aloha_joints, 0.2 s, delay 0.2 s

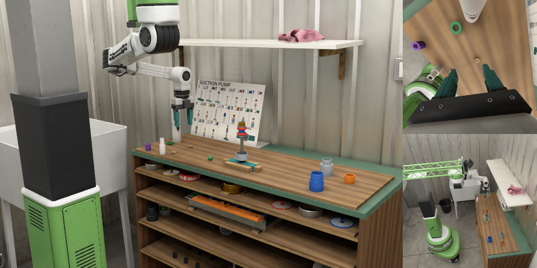R joints -85 75 105 89 -76 -76 98, 706 284 134, -1 0 -100, 96 -26 -1, 59. Torso joints 551. Base. Camera -674 -1124 607, 70 66 -26, 68 -73 -3
[-1.486, 1.317, 1.825, 1.546, -1.319, -1.324, 1.712, 0.62, 0.551, 0.000, 0.000, 0.000]

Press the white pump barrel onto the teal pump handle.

[-1.441, 1.344, 1.819, 1.311, -1.408, -1.277, 2.344, 0.62, 0.551, 0.000, 0.000, 0.000]
